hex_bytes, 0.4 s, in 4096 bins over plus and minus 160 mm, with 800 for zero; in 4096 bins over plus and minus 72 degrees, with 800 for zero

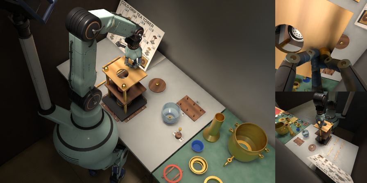R -15 1225 999, 0 100 0, 85 0 53, 9, tips 0 -12 147, -12 6 135, -7 -10 142. Base. Camera 2256, 0 83 56, 100 -1 0

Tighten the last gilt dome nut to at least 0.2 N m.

81582A8057F27FC726CB280064F87F98591589F62B8EC8BA800800800
